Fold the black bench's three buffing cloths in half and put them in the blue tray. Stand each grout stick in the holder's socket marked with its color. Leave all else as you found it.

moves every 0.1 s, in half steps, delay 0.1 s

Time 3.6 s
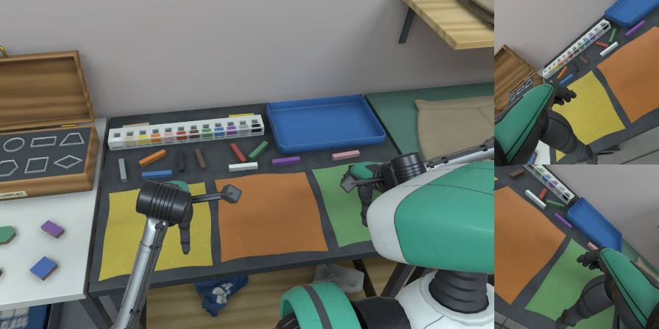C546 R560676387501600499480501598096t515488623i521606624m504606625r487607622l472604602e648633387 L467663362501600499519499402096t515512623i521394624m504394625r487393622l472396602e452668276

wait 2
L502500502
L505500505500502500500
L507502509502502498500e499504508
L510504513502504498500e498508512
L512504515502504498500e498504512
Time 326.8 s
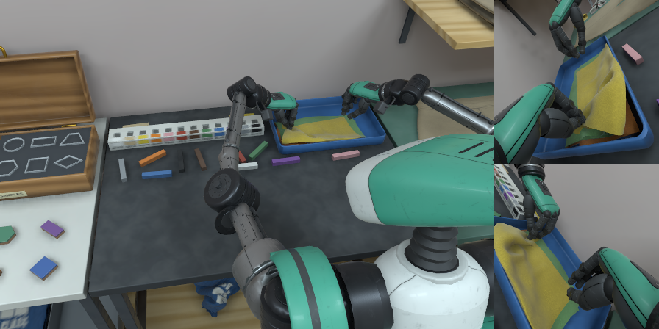C546 R572684477481596521435472570002t515535624i521552626m504553626r487555622l472557610e662658396 L531695475522597510412524459000t513452622i521454624m504454625r487453622l473451609e491665382

R493522507t500505500m500499500
R496520503t500505500
R498516502t500505498i500497498m500498499
R498514500t501513495i499492497m501496498
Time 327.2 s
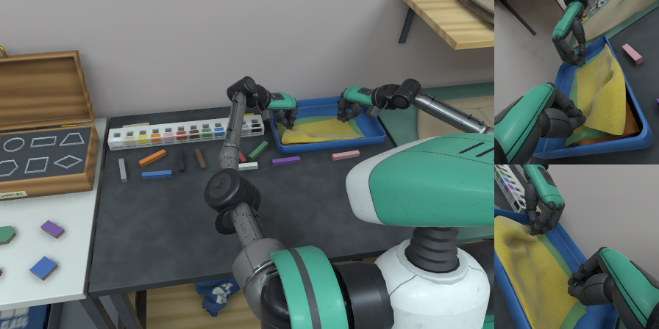C546 R570689479482596520435473571000t515540625i521551626m504551625r487551622l472553610e660659397 L531695475522597510412524459000t513452622i521454624m504454625r487453622l473451609e491664382

R500514500t502517493i499490496m501495498
R500514500t501510496i499493497m500498499
R500514500t501502500i499497499m500501500
R498512500i499497499m500501500
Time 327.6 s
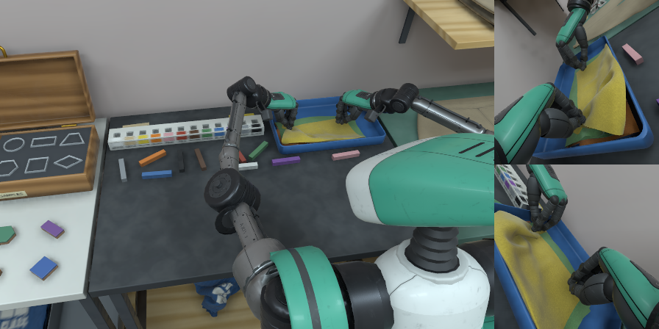C546 R570693479482596520435473571000t515543623i522551626m504549625r487551622l472553610e660661397 L531695475522597510412524459000t513452622i521454624m504454625r487453622l473451609e491664382

R498510500t501502499i500497499m500499500
R498510500m500499500
Ri500494498m500498500r500496500l500497500
Rt502516494i498487495m500495498l500496500
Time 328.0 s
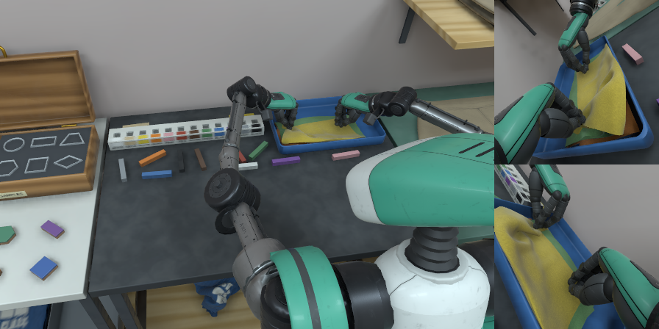C546 R569695479481596520435473571000t515542624i522551626m504549625r487551622l472553610e659662397 L531695475522597510412524459000t513452622i521454624m504454625r487453622l473451609e491664382

R502500502t504528486i497480491m501492496
R504500503t506534481i497477489m501491495
R504500503
R507500505t506531482
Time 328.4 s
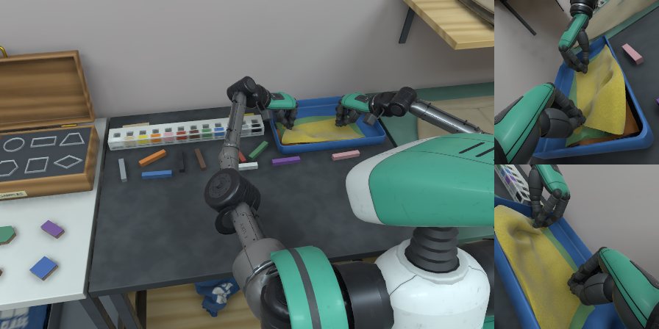C546 R570696479482596520435473571000t513546622i521548625m503548625r487547622l472549610e660662397 L531695475522597510412524459000t513452622i521454624m504454625r487453622l473451609e491664382

R509498505
R509498505i497479489m502491495
R507500507
R507500507
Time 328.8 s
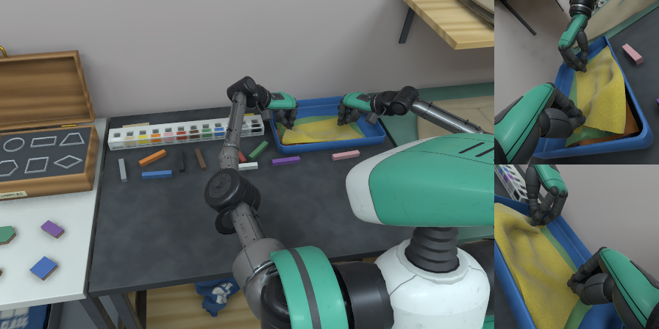C546 R571695480481596520435473571000t512546622i521548625m502548625r487547622l472549610e660662397 L531695475522597510412524459000t513452622i521454624m504454625r487453622l473451609e491664382

R507500505
R507498505
R506498503
R504500503
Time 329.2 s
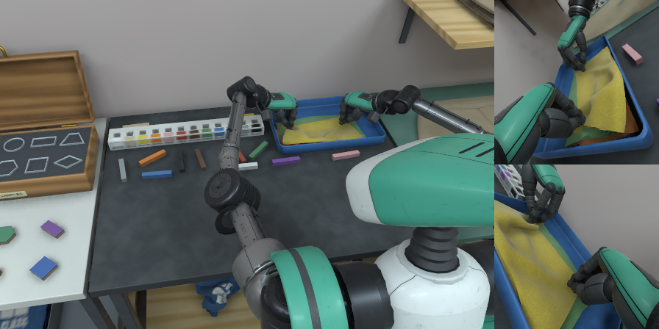C546 R573696482481596520435473571000t512547622i521547625m502548625r487547622l472549610e660662397 L531695475522597510412524459000t513452622i521454624m504454625r487453622l473451609e491664382

hold
hold
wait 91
L496498501500498502500
L494498501
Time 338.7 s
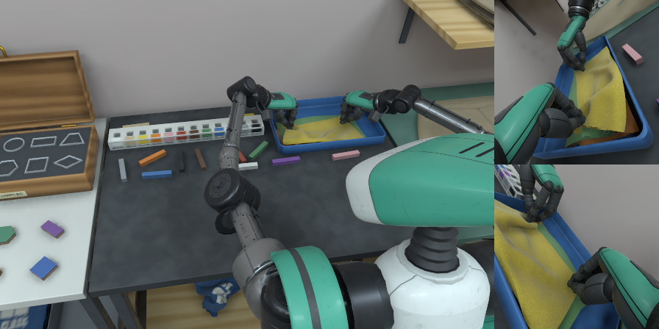C546 R573696482481596520435473571000t512547622i521547625m502548625r487547622l472549610e660662397 L531695475522597510412524459000t513452622i521454624m504454625r487453622l473451609e491664382

L494500501500498500500
L494500501500496500500
L494500501498496502500
L494500501498496502500
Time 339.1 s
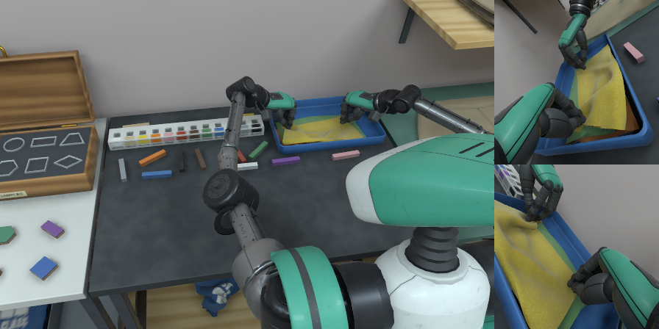C546 R573696482481596520435473571000t512547622i521547625m502548625r487547622l472549610e660662397 L530695476521597510413523457000t513452622i521454624m504454625r487453622l473451609e490665381

L494498501500496502500
L492500501500496502500
L492500501
L492500501498496502500
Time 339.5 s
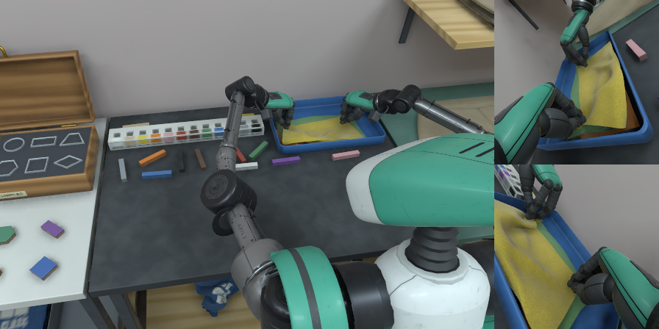C546 R573696482481596520435473571000t512547622i521547625m502548625r487547622l472549610e660662397 L528695476519598510414522454000t513452622i521454624m504454625r487453622l473451609e489665381

L492498501
L494498501500496502500
L494498501500496500500
L494500501498498500500
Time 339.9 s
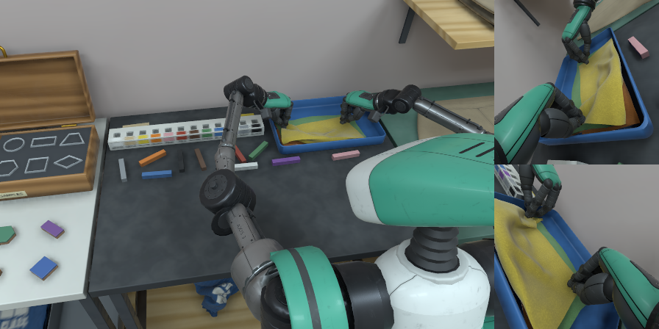C546 R573696482481596520435473571000t512547622i521547625m502548625r487547622l472549610e660662397 L526695476518598510415520452000t513452622i521454624m504454625r487453622l473451609e488664381

L494500501498498502500
L496498501500498502500
L496498501500498500500
L498500500500498500500
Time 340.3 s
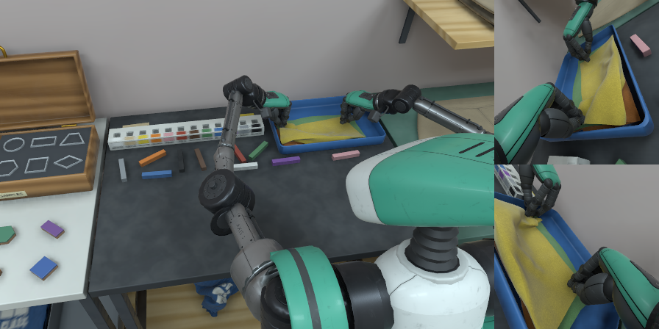C546 R573696482481596520435473571000t512547622i521547625m502548625r487547622l472549610e660662397 L525695476517598510415519450000t513452622i521454624m504454625r487453622l473451609e488664380

hold
hold
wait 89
R500494500 L500494500
R500490500 L500490498
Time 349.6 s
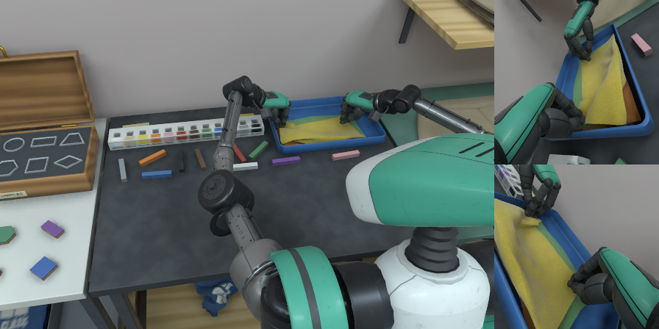C546 R573696482481596520435473571000t512547622i521547625m502548625r487547622l472549610e660662397 L525695476517598510416519449000t513452622i521454624m504454625r487453622l473451609e488664380

R500486498 L500486498500498500500
R500484498 L500484498
R502480498 L500482500502498498500
R500480500 L500482500502496498500
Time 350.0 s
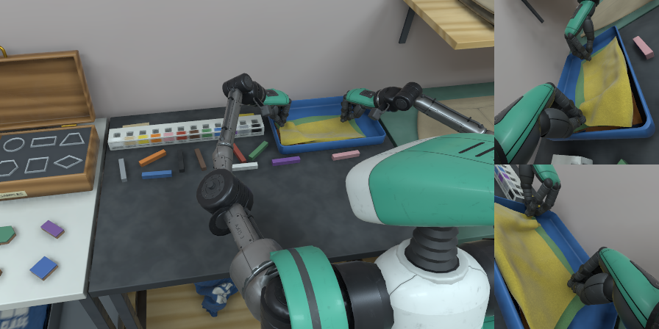C546 R573693482481596520435473571000t512547622i521547625m502548625r487547622l472549610e660661397 L525693476516598510416519449000t513452622i521454624m504454625r487453622l473451609e487663380

R500482500t505511496i499494497m502498499r500504500l500502500 L500482498i497518491e490492497
R499482496t503507497i500496498m502499499l500504500 L500482498500496498500e488490498
R501478490500502500500t503510495i500494497e508484497 L495478495500492498500
R500476484500506500500t502507496i499494498m500498499 L491474489502486500500t502505502i499496501m500496500r500496500l500496500
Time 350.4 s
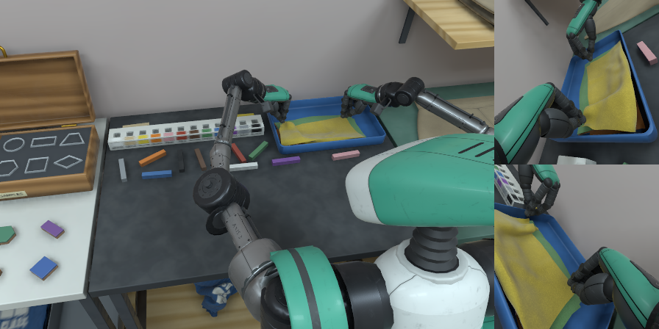C546 R573689482481596520435473571000t513546622i522550625m503549625r487550622l472551609e660660397 L525689476518598511418521447000t513452622i522454624m504454625r487453622l473451609e485662380

R501474478498508498500t500498500i499499500m500501500 L486472486502482500500
R501476474498510498500t500497500i499499500 L484472482500478498500
R502474471498512498500i500499500 L482470482500476498500t503487494i499509497m500502499
R502474469498514498500 L483470480502476500500t503488494i500509497
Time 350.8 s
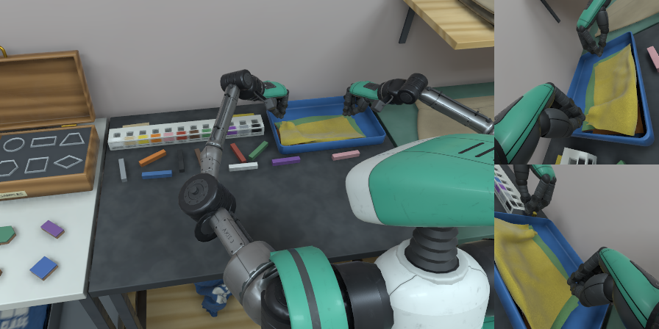C546 R574683477484597520440474575000t514543622i523551626m504550625r487551622l472553610e663656396 L521682473516598514428522434000t513453623i521449626m503451625r487449622l473447609e475662374

R500474468496514499500 L483470478502474500500t502497497i500504498m500501500
R502474467496512499500 L481470478502474498500t500506501i500498500m500498501
R502474467498512498500m500499500 L479470481502476498500t500505501i500497501
R500476470498512498500 L481472480500476498500t500502500i501498501
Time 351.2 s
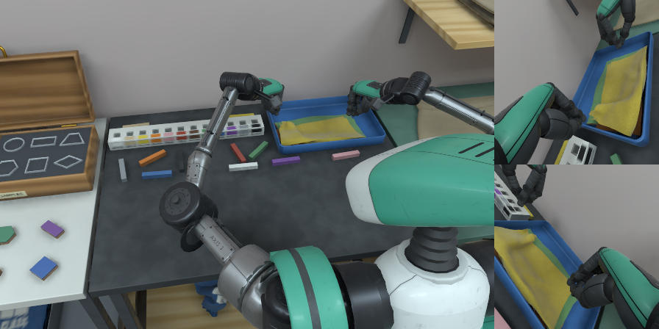C546 R574678471486597520446476581000t513542622i523550625m504551625r487551622l472553610e664654395 L518677470514597518440523423000t513453622i522452625m503451625r487449622l473447609e468661369

R500476472496512499500 L483474480500476500500m499498501
R501478474496512499500 L484476482502478500500
R501482478498510498500 L486478486502482498500i500499500m499498501
R502486482500508498500 L489482489500486498500
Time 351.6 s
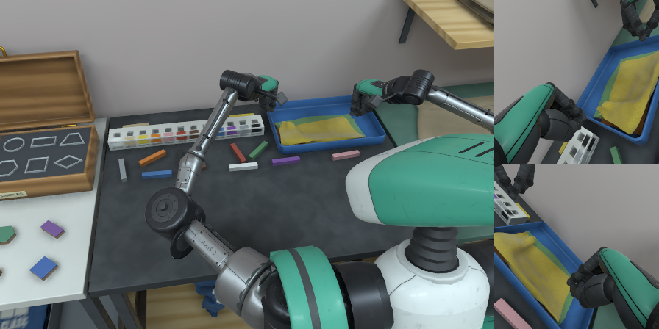C546 R575673465489598519454478586000t513542622i523549625m504550625r487551622l472553610e665652394 L514671466511597521455524414000t513454621i523450626m503450625r487449622l473447609e463660364

R501492490 L493490493
Lt500502500
hold
hold
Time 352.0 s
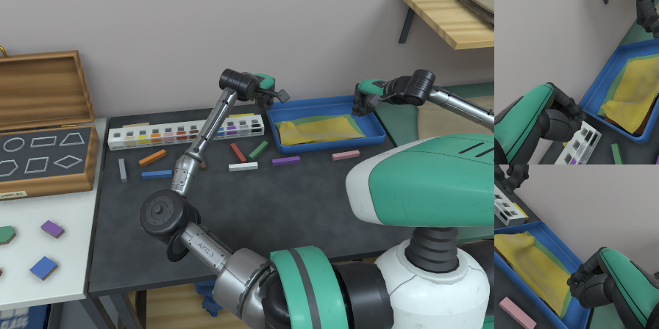C546 R575671462491598519457479588000t513542622i523549625m504550625r487551622l472553610e665651394 L512669464511597522460524411000t513454621i523449626m502449626r487449622l473447609e461659362

Ri499500500 Lt501499499i501500500
Rt501502500 Lt501503501i502493502m500502498r500501499
Lt498523505i499474504m503510486r502509491l502504498
Lt499539505i496457501m503512468r504517472l508514486
Lt499552499i495460497m502505457r503512455l509518466
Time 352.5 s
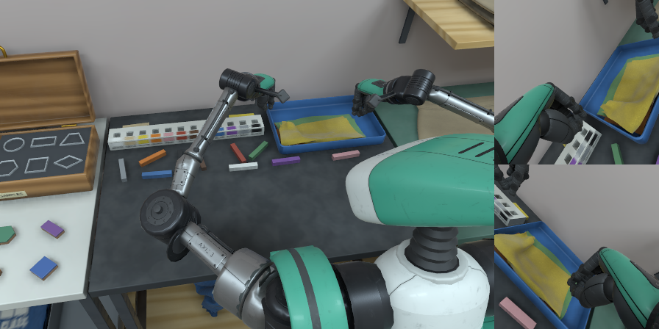C546 R575671463491598519457479588000t513543622i522550626m503550625r487551622l472553610e665651394 L512669464511597522460524412009t512468625i524431629m505456616r489456615l474450607e461659362

Lt501537497m500497469r501502459l505509459
Lt501520496i495485495m500496486r499495478l499499470
Lt501507498m500499496r499497494l498496485
Lm500499496l499498495
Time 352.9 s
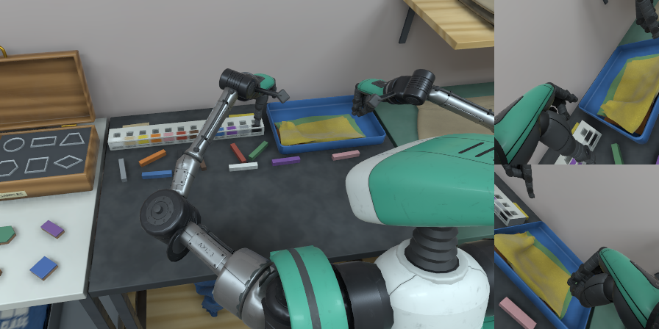C546 R575671463491598519457479588000t513543622i522550626m503550625r487551622l472553610e665651394 L512669464510597522460524412066t513511623i519402627m505457578r491462570l480463566e461659362

Lt501501500r500499499l500499497
Lm501499498r500498497l500500498
Ll500500499
Ri501500500m500499499 Lt501499501i499496499m501501500
Rt501496501i501506501m501497497r500500499
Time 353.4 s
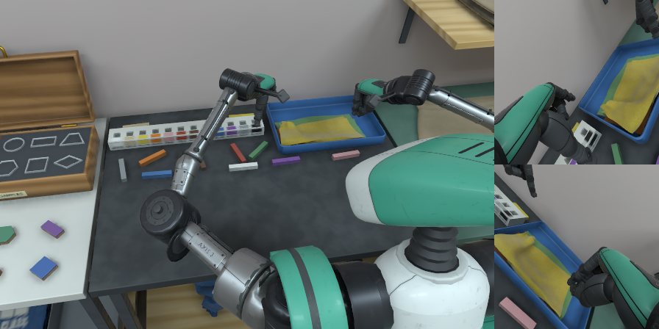C546 R575671463491598519457479588000t513543622i522550626m503550625r487551622l472553610e665651394 L512669464510597522460524412071t514513623i516398625m506456574r490460567l479461560e461659362

Rt500481504i500522504m502490486r502493493l502497498
Rt498467504i497542502m502487468r503484474l508487487
Rt499452499i497546498m502494460r503487456l510482467
Rt501463497i497533495m500502469r501499456l505489460
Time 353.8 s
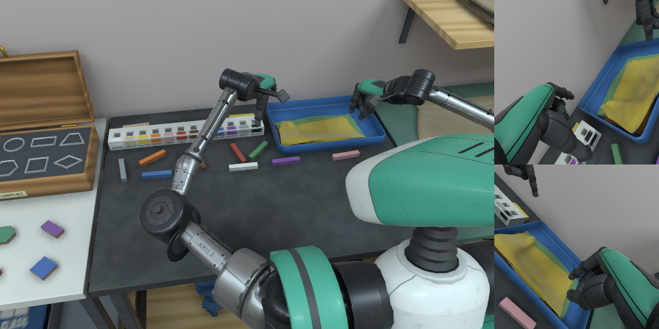C546 R575671463491598519457479588015t513525626i522572629m506539608r489541611l476548605e665651394 L512669464510597522460524412072t515512623i515395624m506457575r490460566l479461560e461659362

Ri495518495r500506475l499500467
Rt501492498i496509497r499504491l498504484
Rm500502497r499501497l499502494
Rt501499500i499501500m501502497l500501498
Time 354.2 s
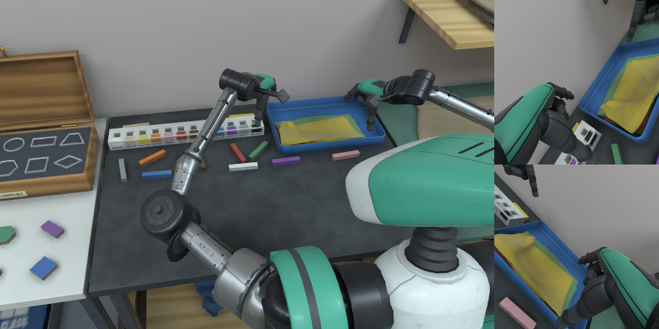C546 R575671463491598519457479588069t514489623i516605624m506541577r490540568l479538562e665651394 L512669464510597522460524412071t515512623i515395624m506457575r490460566l479461560e461659362

hold
Rm500501499
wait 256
L498502502501506504500t500497501i500503501
L495506505503512508500
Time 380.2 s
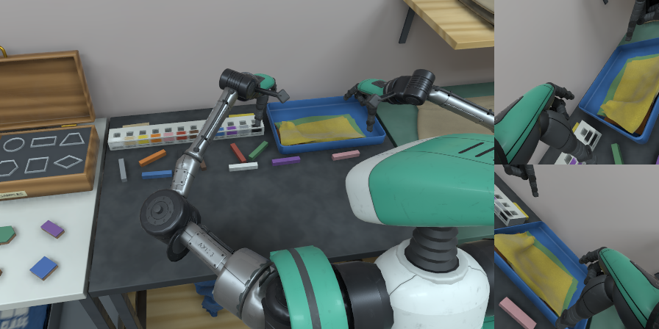C546 R575671463491598519457479588071t515488623i515606624m506543574r490540566l479539560e665651394 L512669464510597522460524412071t515512623i515395624m506457575r490460566l479461560e461659362

L491508507503518510500t500497501
L489510508503520510500
L489510508503522510500
L487512510506524511500
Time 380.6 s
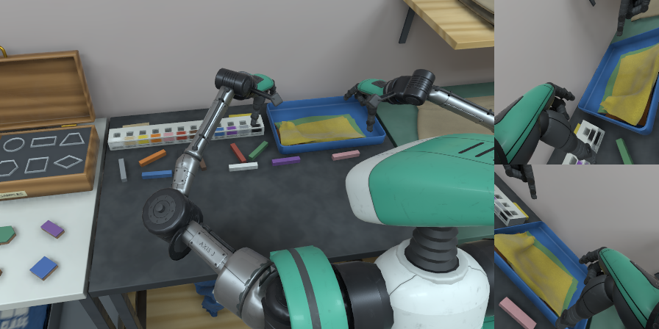C546 R575671463491598519457479588071t515488623i515606624m506543574r490540566l479539560e665651394 L510671466506597523446523419067t515509624i515397625m506457575r490460566l479461560e463659364

L487514510506526513500
L485516510504528514500e509496511
Re504492497 L485514510506530513500
L485514510506530515500
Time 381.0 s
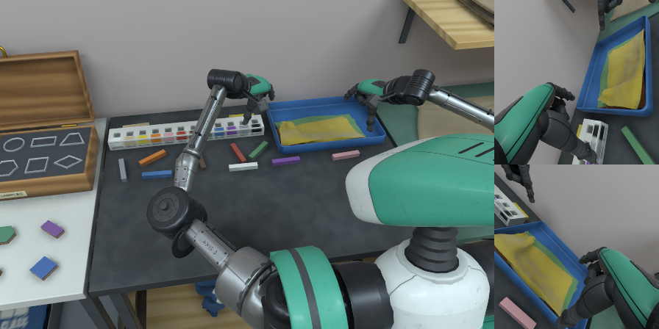C546 R575671463491598519457479588071t515488623i515606624m506543574r490540566l479539560e665651394 L507674468503597525431520430067t515509624i515397625m506457575r490460566l479461560e464660365

L485514510506530515500
L485514512506530515500
L485514512506528513500
L485514510504528514500
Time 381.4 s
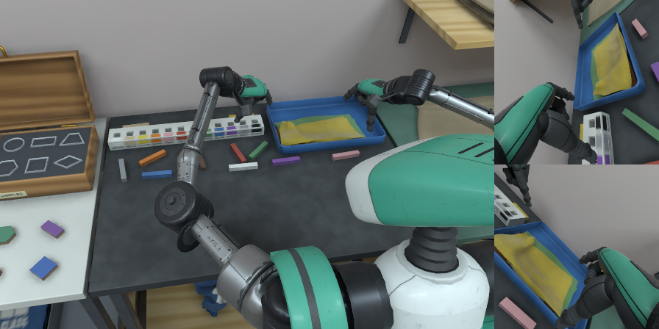C546 R575671463491598519457479588071t515488623i515606624m506543574r490540566l479539560e665650394 L503677471498596529415514449067t515509624i515397625m506457575r490460566l479461560e468659369

L485514508504526514500
L487512508506524513500
L489512509506524511500
L489510508504522512500
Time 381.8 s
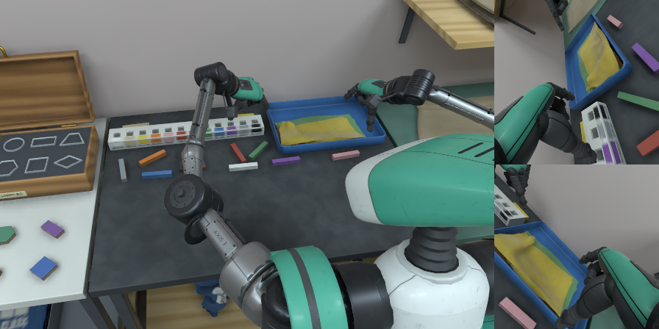C546 R575671463491598519457479588071t515488623i515606624m506543574r490540566l479539560e665650394 L500681473495594534406507468067t515509624i515397625m506457575r490460566l479461560e472658372

L491508507503518510500
L493506505503514508500
L494504503501508506500
hold
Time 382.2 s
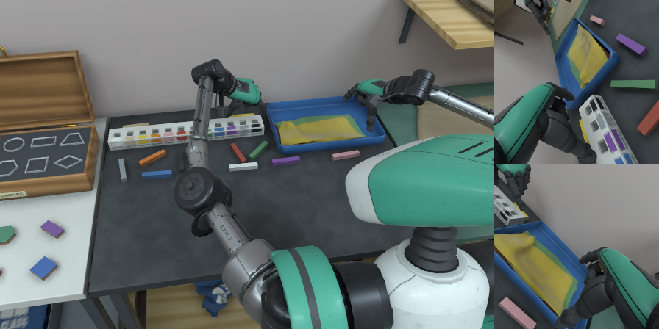C546 R575671463491598519457479588071t515488623i515606624m506543574r490540566l479539560e665650394 L498683475494593537402501482067t515509624i515397625m506457575r490460566l479461560e477657376

hold
hold
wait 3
B503500500
B509500500
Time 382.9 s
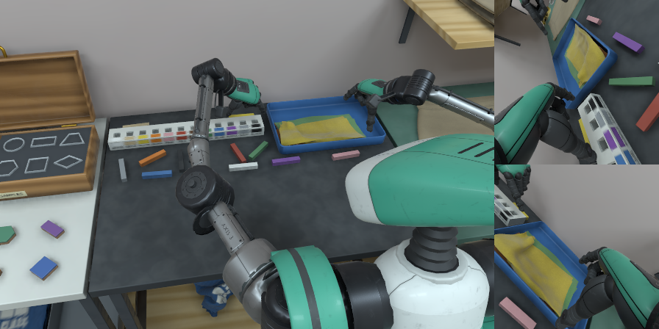C546 R575671463491598519457479588071t515488623i515606624m506543574r490540566l479539560e665650394 L498683475493593537401499483067t515509624i515397625m506457575r490460566l479461560e478656376

B516500500
B520500500
B520500500
B516500500
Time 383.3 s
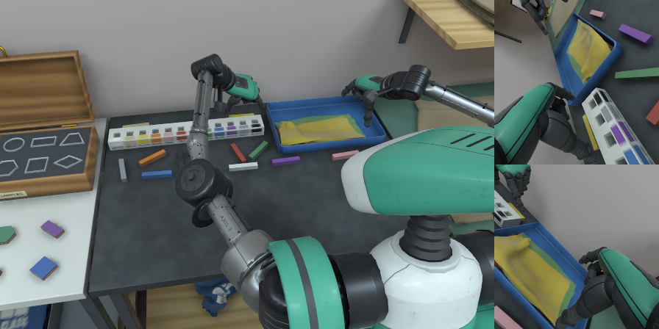C546 R574671469491598519457479588072t515488623i515606624m506543574r490540566l479539560e664650400 L497683481493593537401499483067t515509624i515397625m506457575r490460566l479461560e476656382

R501494494500500500500 B509500500
hold
hold
hold
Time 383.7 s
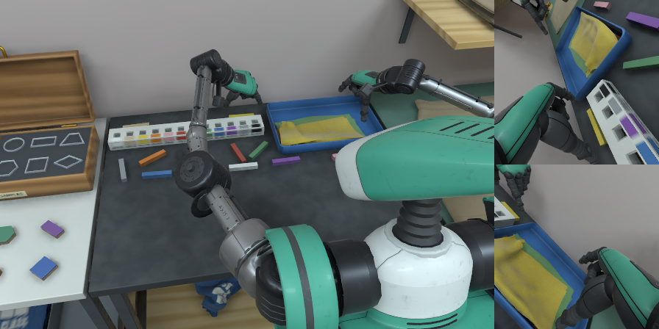C546 R573672473491598519457479588072t515488623i515606624m506543574r490540566l479539560e664650404 L496683485493593537401499483067t515509624i515397625m506457575r490460566l479461560e476656386

hold
R500502502
hold
hold
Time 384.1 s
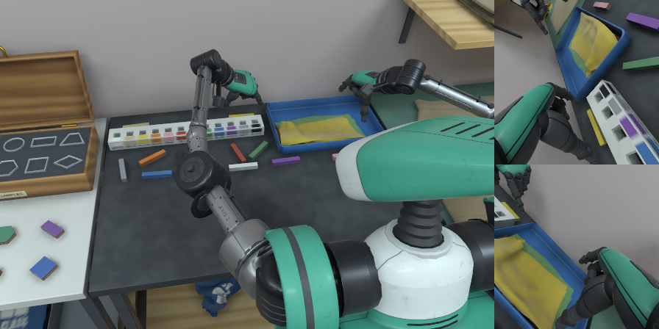C546 R573672473491598519457479588072t515488623i515606624m506543574r490540566l479539560e664650404 L496683485493593537401499483067t515509624i515397625m506457575r490460566l479461560e476656386

hold
hold
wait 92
L500504502
L499508506498502500500
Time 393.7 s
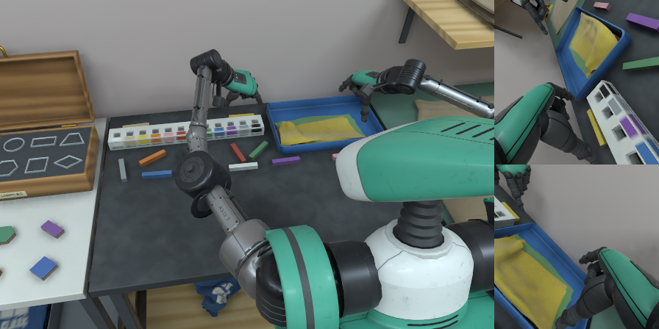C546 R573671473491598519457479588072t515488623i515606624m506543574r490540566l479539560e664650404 L496683485493593537401499483067t515509624i515397625m506457575r490460566l479461560e476656386

L497512510498504500500
L498512512498504500500
L498514514498504500500
L498516512498504500500
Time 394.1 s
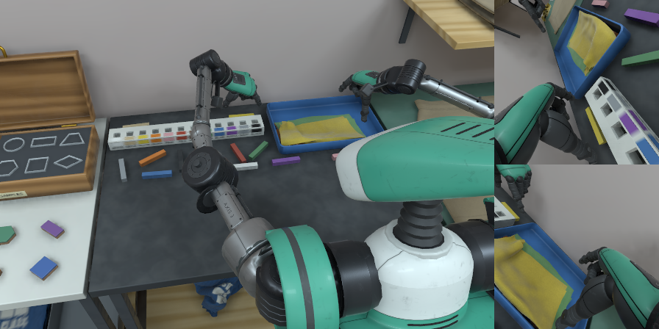C546 R573671473491598519457479588072t515488623i515606624m506543574r490540566l479539560e664650404 L495685487494593536401499485067t515509624i515397625m506457575r490460566l479461560e480655389

L497516510498504500500
L499516504498504500500e570464523
L502514502e546478512
L502514500e510500503
